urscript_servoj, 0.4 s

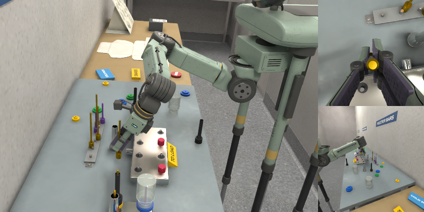R joints 19 112 -88 100 84 -95 -77, 748 229 96, 44 -18 -88, -39 -92 0, 4. Torso joints 606. Base. Camera 883 1099 715, -25 -85 -47, -97 24 7
servoj([0.3363, 1.9558, -1.5350, 1.7507, 1.4727, -1.6541, -1.3364])
rq_move(247)
set_torso([0.606])
set_base([0.000, 0.000, 0.0000])

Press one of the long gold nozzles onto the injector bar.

servoj([0.2927, 1.9647, -1.4996, 1.8604, 1.4923, -1.6521, -1.3226])
rq_move(255)
set_base([0.000, 0.000, -0.0001])
